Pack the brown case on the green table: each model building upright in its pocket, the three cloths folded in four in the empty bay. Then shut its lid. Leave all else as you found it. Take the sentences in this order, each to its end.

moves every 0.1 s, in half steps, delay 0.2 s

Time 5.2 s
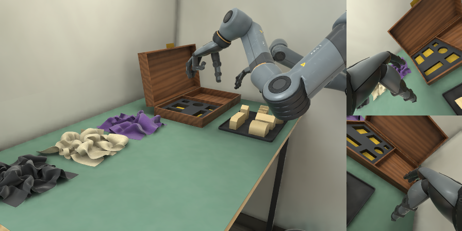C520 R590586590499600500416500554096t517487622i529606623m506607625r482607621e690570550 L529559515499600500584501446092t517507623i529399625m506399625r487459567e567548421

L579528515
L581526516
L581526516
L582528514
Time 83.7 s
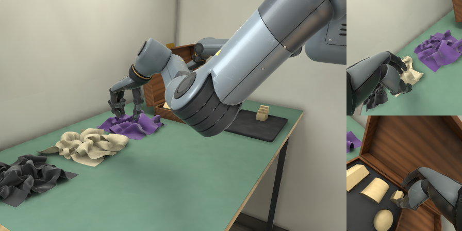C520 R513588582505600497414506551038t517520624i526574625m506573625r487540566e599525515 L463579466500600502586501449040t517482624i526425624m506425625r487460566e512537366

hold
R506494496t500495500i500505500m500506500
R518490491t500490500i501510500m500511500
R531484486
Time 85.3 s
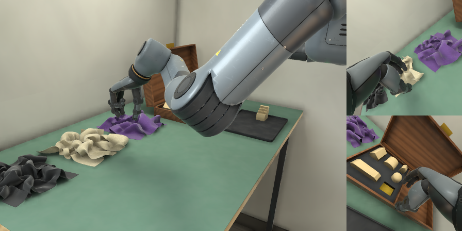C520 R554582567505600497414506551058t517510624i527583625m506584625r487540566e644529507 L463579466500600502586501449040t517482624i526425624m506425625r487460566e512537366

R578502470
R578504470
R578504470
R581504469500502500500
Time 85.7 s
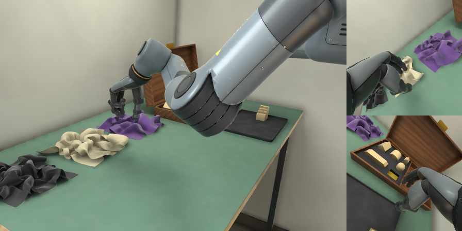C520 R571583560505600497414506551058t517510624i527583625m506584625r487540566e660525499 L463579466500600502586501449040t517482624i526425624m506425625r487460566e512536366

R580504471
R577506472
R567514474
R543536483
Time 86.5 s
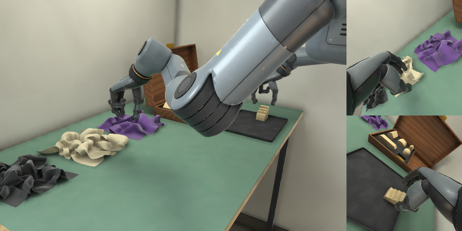C520 R597592551505600497415505552058t517510624i527583625m506584625r487540566e677518481 L463579466500600502586501449040t517482624i526425624m506425625r487460566e512536366

R501528498
R501514498
R501504498
hold
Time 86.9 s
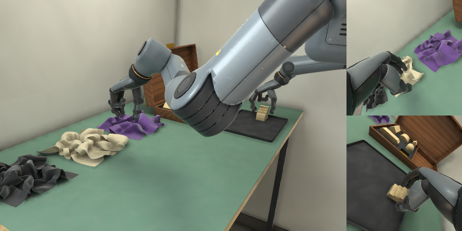C520 R597600551505600497415506552058t517510624i527583625m506584625r487540566e674521481 L463579466500600502586501449040t517482624i526425624m506425625r487460566e512536366

hold
R501500503t500504500i500498500m500497500
Rt500510500i499492500m500491500
R500502504t500513500i499488500m500488500
Rt500511500i499488500m500487500
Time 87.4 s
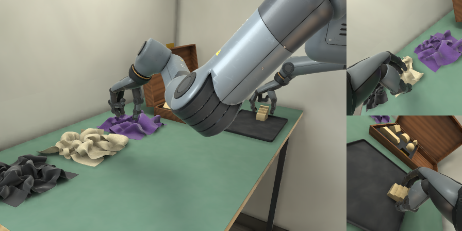C520 R597600551505600497415506552055t517512624i527582625m506583625r487540566e674521481 L463579466500600502586501449040t517482624i526425624m506425625r487460566e512536366

Rt500510500i499487500m500487500
R500500500t500503500i499494500m500497500
Rt500504499i500499499m500498498
Rt501511497i500498498m500497497r500500497
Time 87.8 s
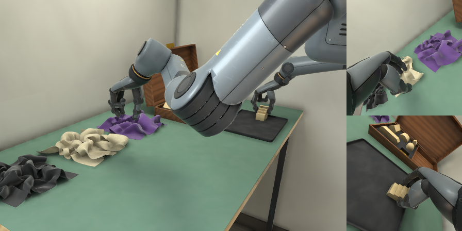C520 R597600552505600497415506552033t517521624i526570626m506570626r487540566e674521482 L463579466500600502586501449040t517482624i526425624m506425625r487460566e512536366

Rt501515496i500495498m500494497
Rr500500497
R498498499t501514497i499492499m500492498r500500497
R498490499r500500497
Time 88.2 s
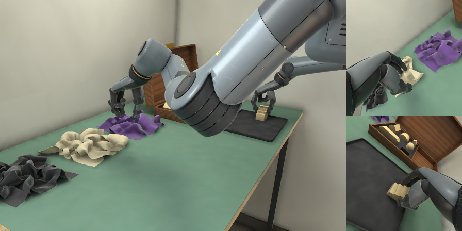C520 R597600552505600497415506552032t517523623i526571624m506571624r487540564e674521482 L463579466500600502586501449040t517482624i526425624m506425625r487460566e512536366

R500478500r500500497
R500464500
R498454499r500501497
R498442499
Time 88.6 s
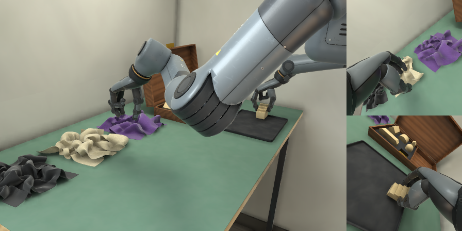C520 R597597552505600497415506552031t517523623i526570625m506570625r487540560e675521482 L463579466500600502586501449040t517482624i526425624m506425625r487460566e512536366

R493436501
R472452507r500501498
R450474512
R435490516
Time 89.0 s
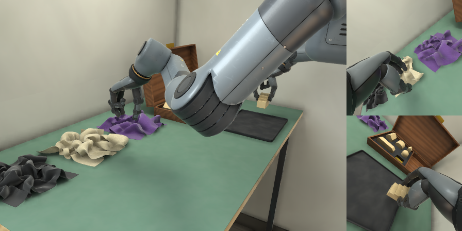C520 R596585552505600498415505552031t517523623i526570625m506570625r487541558e678516482 L463579466500600502586501449040t517482624i526425624m506425625r487460566e512536366

R430498518
R427498519
R428498517
R428498517
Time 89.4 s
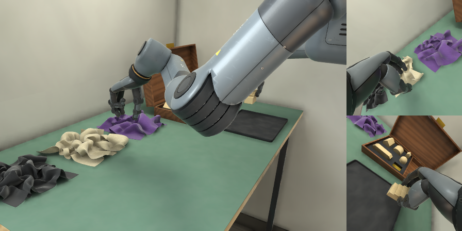C520 R582583556505600497415506552031t517523623i526570625m506570625r487542556e671520490 L463579466500600502586501449040t517482624i526425624m506425625r487460566e512536366

R428500517
R427500519
R427500519
R427498519
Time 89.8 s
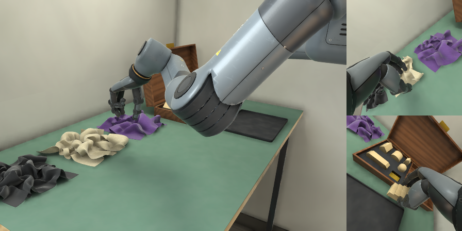C520 R566583559505600497415506552031t517523623i526570625m506570625r487542556e659525498 L463579466500600502586501449040t517482624i526425624m506425625r487460566e512536366

R429498515
R431504514
R443514513
R468528507502500501500
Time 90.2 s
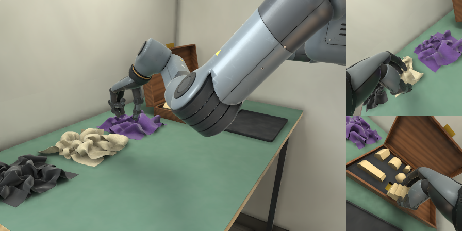C520 R549583563505600497414506551031t517523623i526570625m506570625r487542556e646529505 L463579466500600502586501449040t517482624i526425624m506425625r487460566e512536366

R490538502
R502534501
R502526501
R500514500
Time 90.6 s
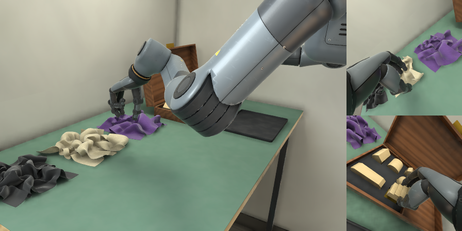C520 R543590564505600497414506551031t517523623i526570625m506570625r487542556e637532507 L463579466500600502586501449040t517482624i526425624m506425625r487460566e512536366

hold
hold
hold
hold
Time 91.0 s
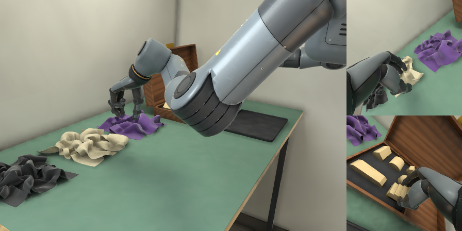C520 R543592565505600497414505551031t517523623i526570625m506570625r487542556e637532506 L463579466500600502586501449040t517482624i526425624m506425625r487460566e512536366

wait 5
R502502501
R502504501499502502500
R502506501
R502506501499500502500
R502506501
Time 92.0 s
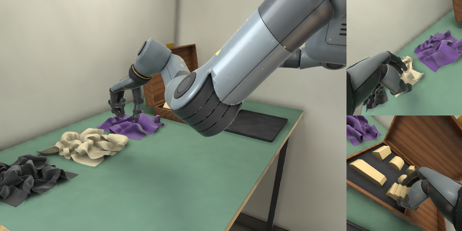C520 R543593565504600497415505552031t517523623i526570625m506570625r487542556e637533506 L463579466500600502586501449040t517482624i526425624m506425625r487460566e512536366

R500506500
R500508500
R500506500
R500506500
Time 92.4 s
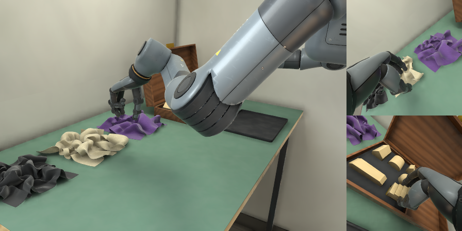C520 R544594565503600496415505552031t517523623i526570625m506570625r487542556e637533505 L463579466500600502586501449040t517482624i526425624m506425625r487460566e512536366

R500506500
R500508500
R500506500
R500506500
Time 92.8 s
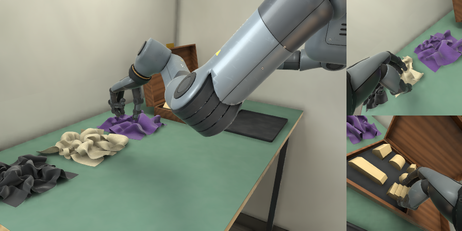C520 R544596565503600497415505552031t517523623i526570625m506570625r487542556e636533505 L463579466500600502586501449040t517482624i526425624m506425625r487460566e512536366

R500506500
R501508498
R501508498
R500506500
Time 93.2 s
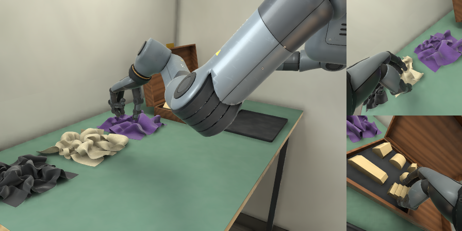C520 R544598565503600497415505552031t517523623i526570625m506570625r487542556e636534505 L463579466500600502586501449040t517482624i526425624m506425625r487460566e512536366

R500506500
hold
R500502500
R500502500
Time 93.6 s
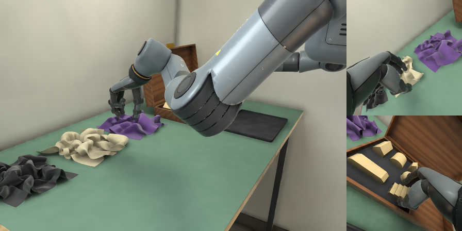C520 R544599565503600497415505552031t517523623i526570625m506570625r487542556e635534505 L463579466500600502586501449040t517482624i526425624m506425625r487460566e512536366

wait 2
Rt500507499i500496499m500496499
R498498499t500500499i500499500m500499500
Rt500499500i500501500m500501500
Rt500499500i500502500m500502500
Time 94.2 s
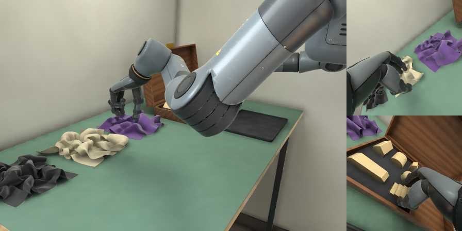C520 R544600565503600497415505552032t517522623i526570625m506570625r487542556e635534505 L463579466500600502586501449040t517482624i526425624m506425625r487460566e512536366

R500498500t500499500i500503500m500503500
Rt500498500i500503500m500503500
Rt500496500i500505500m500504500r500499504
Rt500498501r500499505
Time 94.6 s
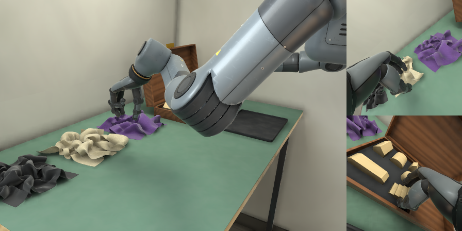C520 R543599565503600497415505552036t517520623i526572625m506572625r487542556e635534505 L463579466500600502586501449040t517482624i526425624m506425625r487460566e512536366

Rr500499505
Rr500499506
Rr500499505
R500498500i500499500r500500504
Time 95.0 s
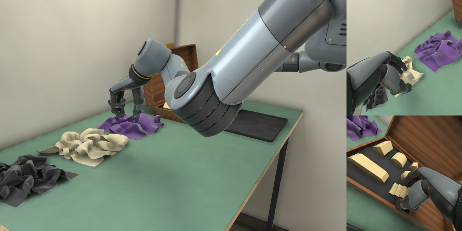C520 R543599565503600497415505552043t517517624i526577625m506576625r487541561e635534505 L463579466500600502586501449040t517482624i526425624m506425625r487460566e512536366

R500488500
R500476500r500500501
R498466499
R498458499
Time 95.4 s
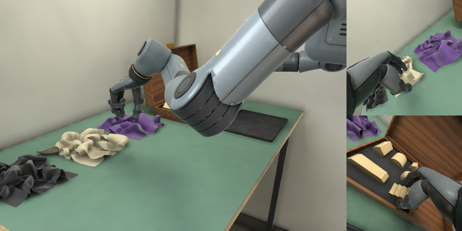C520 R543598565503600497415505552043t517517624i526577625m506576625r487540566e635534505 L463579466500600502586501449040t517482624i526425624m506425625r487460566e512536366

R496454500
R495458497502500501500
R487464490503498504500
R479470484503494504500
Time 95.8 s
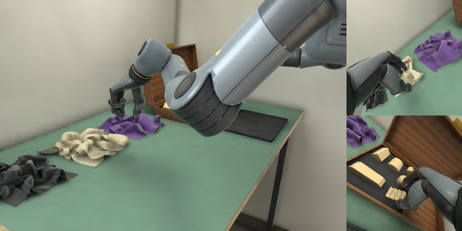C520 R543590565503600497415504552043t517517624i526576625m506576625r487540567e637532506 L463579466500600502586501449040t517482624i526425624m506425625r487460566e512536366

R477476483503494504500
R480482486503496504500
R489492490
hold
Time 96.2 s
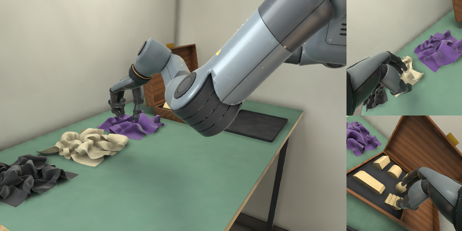C520 R539583562501600499413501550043t517517624i526576625m506576625r487540567e638531507 L463579466500600502586501449040t517482624i526425624m506425625r487460566e512536366

hold
R502500501
Rt500505500i500496500m500497500 Lt500497500i500502500m500503499
R492500494500496500500t500504499i500497499m500498499 L501502503i500501500
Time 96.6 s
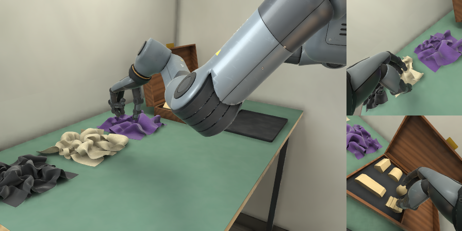C520 R538582561500600500413500549043t517517624i526576625m506576625r487540567e637532507 L463579466500600502586501449040t517482624i526425624m506425625r487460566e512536366

R483500485500490500500t501509498i500495499m500496499r500500499 L502502510t501491499i500503500m500505499r500500498
R473500474500486500500t500501500i500499500m500499500r500500501 L503504517t500498500i500500501m500501500r500500501
R465500466500482500500t500505499i500497500m500498500r500500499 L506508520500502500500t500494499i500503500m500503500r500500499
R457500460500478500500t500498500i500499500r500500501 L506508525t500503500i500501500m500499500r500500501
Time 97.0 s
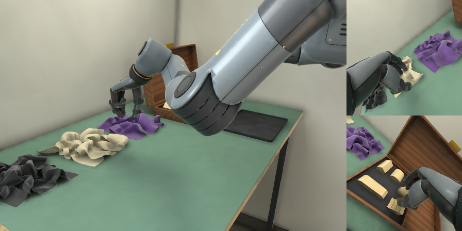C520 R535582559500600500411500545032t517524623i526572624m506573624r487540566e636532507 L464579467500600502586501449032t517476623i526427624m506429624r487460566e512536367

R451500455500476500500t500503500i500498500m500498500r500500499 L507508528498502499500
R448500451500474500500t500498500i500501500r500500501 L508508530
R450500452500474500500 L506510529
R450500452498476499500t500498500i500501500 L506510529500502500500
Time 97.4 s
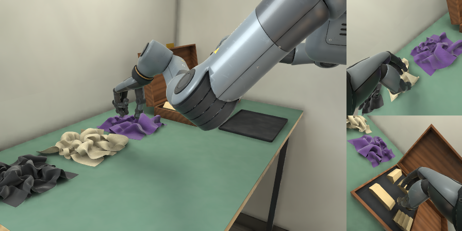C520 R525582550500600500404500529030t517525623i526570624m506572624r487540566e632532509 L465581473500600501585500448033t517478623i526428625m506428624r487460566e512536372

R450500452500476500500 L506512529
R449500454500474500500 L507512528
R449502454500474500500 L505514527
R448508456499476502500 L503518526499502502500
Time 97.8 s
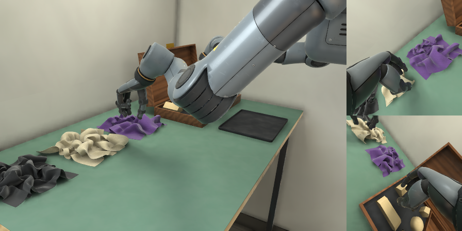C520 R514582539500600501401500510032t517523623i526571624m506571624r487540567e624532510 L466584479500600500585500447034t517478623i526428625m506428624r487460567e512536378

R448516460499478502500 L504518524
R446524464500480500500 L503520521500500500500
R446534468500482500500 L503522521
R453534473500484500500 L501520521
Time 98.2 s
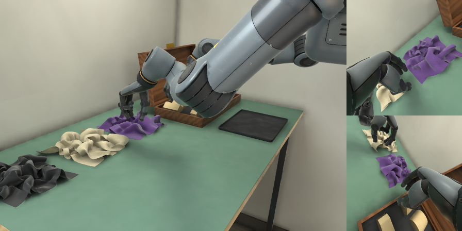C520 R503584530500600500400500492032t517523623i526571624m506571624r487540567e614532511 L467588485500600500584500446034t517478623i526428625m506428624r487460567e514535384

R460530477500486500500 L500516518
R470522484499490502500 L501514512
R481516489499492502500 L503510508
R490506493 L502504505
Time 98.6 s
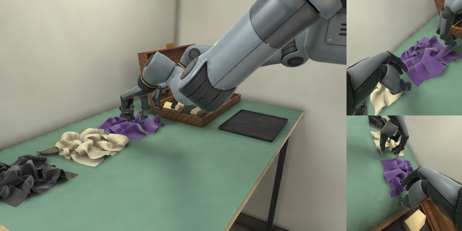C520 R493592524501600500402501480032t517523623i526571624m506571624r487540567e602532509 L467592489500600500585500447034t517478623i526428625m506428624r487460567e515534389

hold
hold
hold
R500504500500498500500 L500504500
R499510497500496500500 L498510499
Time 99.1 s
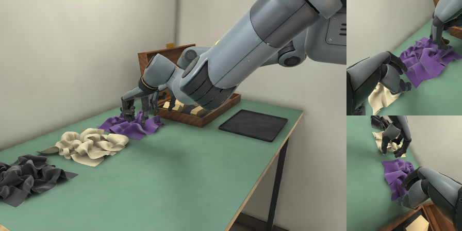C520 R491593523500600500403500477032t517523623i526571624m506571624r487540567e599532508 L468593490500600500585500447034t517478623i526428625m506428624r487460567e516534391

R496514494500492500500 L496516500
R497518492500490500500 L496520500501500503500
R499520493499490502500 L497522501
R498520495499490502500 L497524501
